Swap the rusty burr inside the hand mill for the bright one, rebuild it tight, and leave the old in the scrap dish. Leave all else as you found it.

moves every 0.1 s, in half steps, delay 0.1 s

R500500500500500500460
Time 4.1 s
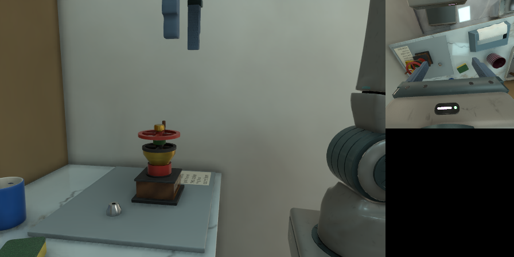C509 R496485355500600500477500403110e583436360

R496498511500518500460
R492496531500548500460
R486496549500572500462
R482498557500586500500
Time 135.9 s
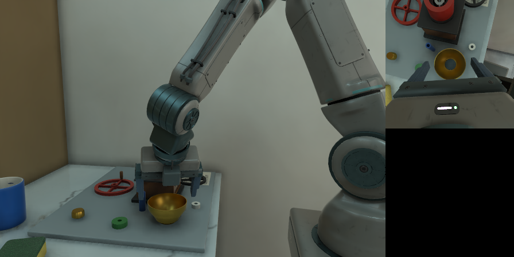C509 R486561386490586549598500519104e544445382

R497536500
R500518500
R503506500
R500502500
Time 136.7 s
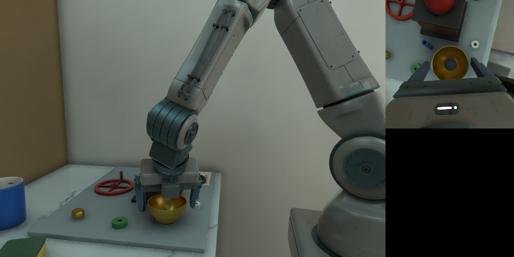C509 R486567386490586549598500519087e539447384

R500500500500500500490
R500500500500500500490
R500500500500500500490
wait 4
R500470500
R500438500
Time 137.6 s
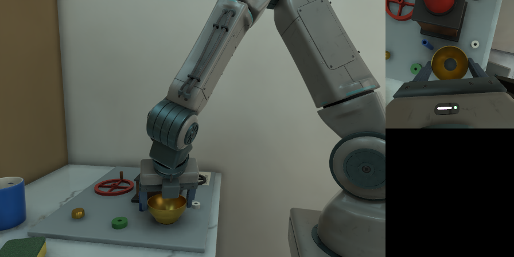C509 R486565386490587549598500519087e541446383

R503402500e584460457
R503382500
R501368502
R500368503
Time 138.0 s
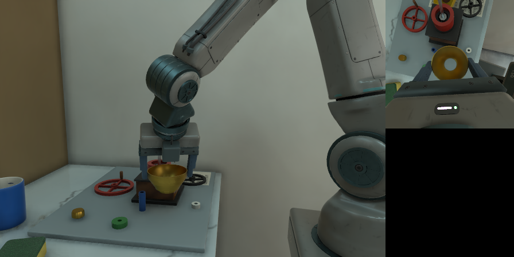C509 R486542386490586549598500519087e560438370

R494372521
R488382544
R481406576
R475430600
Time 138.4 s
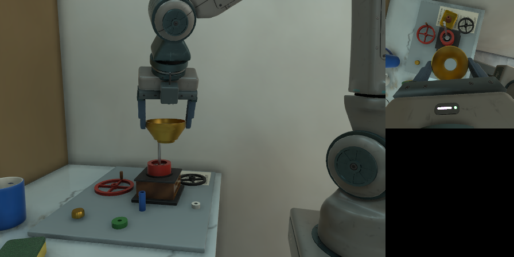C509 R483518395490586549598500519087e571436358

R469460618
R469482618
R477508590
R486522554
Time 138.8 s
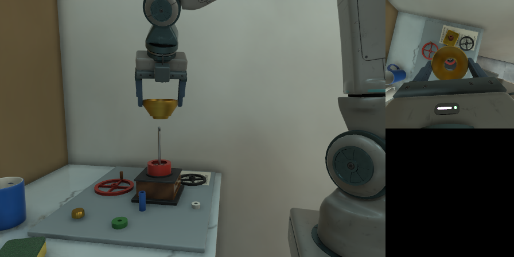C509 R477514417491587549598500519087e565437370

R494520521
hold
R500502500
hold
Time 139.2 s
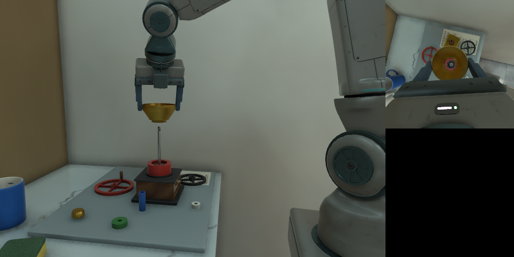C509 R476516420490586549598500519087e564438372

R500504500
R502518499
R502540499
R500562500
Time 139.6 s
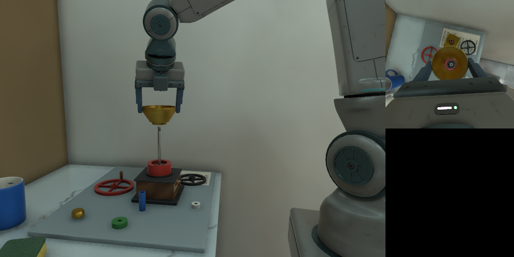C509 R477520420490586549598500519087e563438374

R498576501
R498582501e474512543
R500580500
R501568502
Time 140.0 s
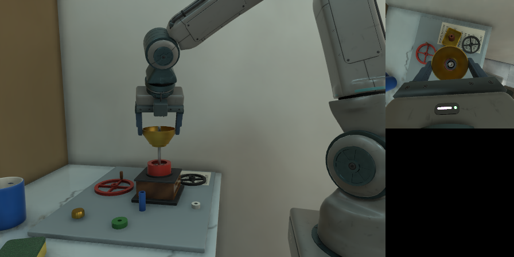C509 R477536420490586549598500519087e557440382

R500554497
R502538499
R500528500
R500516500
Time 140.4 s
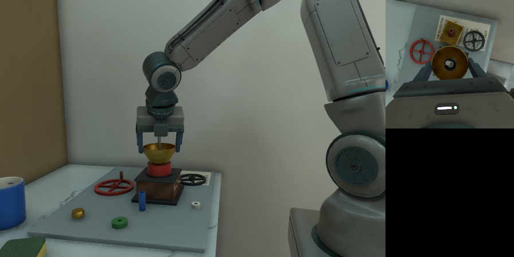C509 R477545420490586549598500519087e553442386

hold
hold
hold
R500502500499500498513
hold
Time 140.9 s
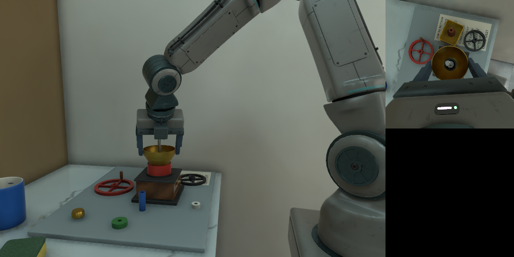C509 R477546420490586549598500519089e553443386

hold
hold
R500496500
R500476500
